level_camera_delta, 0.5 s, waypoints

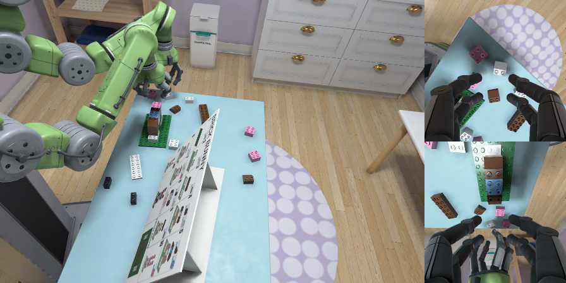R -152 625 767, 1 93 37, -100 0 4, 42, tips 18 -29 146, 18 29 147, -18 27 146, -18 -28 146. L -130 687 894, 0 100 0, 83 0 56, 42, tips 18 28 146, 18 -29 146, -18 -29 147, -18 28 146. Base. Camera 1498, 5 75 66, 100 -7 0

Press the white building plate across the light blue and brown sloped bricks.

R499496500501500500499t500500500i500500500m500501501r500499500 L500500500499500500501i500500500m500500500r500500500 B500500500
